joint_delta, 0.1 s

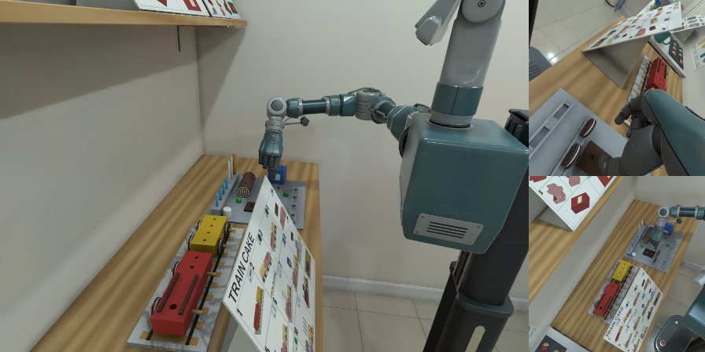R joints 90 68 -94 90 126 -79 -89, 482 -276 156, 6 1 -100, -25 97 -1, 31, tips 15 15 125, 15 79 126, 7 43 74, -10 40 66, -22 39 59. Torso joints 704. Base. Camera 191 674 615, 29 -86 -43, -94 -33 3

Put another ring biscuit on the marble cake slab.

R506514491490507497497501t500500500i500500500m500500500r500500500l500500500 B500500500
